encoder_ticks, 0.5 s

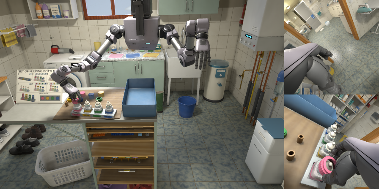R joints 33 33 65 66 -102 -86, 517 -443 129, 0 0 -100, 17 98 0, 47, tips 15 14 124, 23 77 126, 5 76 125, -12 43 56, -28 40 50. L joints 57 26 95 27 -114 3, 593 425 471, 0 0 -100, -100 0 0, 96, tips 15 12 123, 26 -105 124, 5 -106 125, -16 -106 122, -40 -102 103. Torso joints 788. Base. Camera 1714 310 851, -87 -17 -47, -18 98 -3
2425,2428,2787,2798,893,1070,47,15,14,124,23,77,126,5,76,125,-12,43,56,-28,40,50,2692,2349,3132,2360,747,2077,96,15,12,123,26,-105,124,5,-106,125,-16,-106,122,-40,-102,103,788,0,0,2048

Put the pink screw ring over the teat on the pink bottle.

2424,2421,2776,2790,901,1060,33,17,37,120,22,66,123,5,64,122,-12,43,56,-28,40,50,2692,2349,3132,2360,747,2077,96,15,12,123,26,-105,124,5,-106,125,-16,-106,122,-40,-102,103,788,0,0,2048
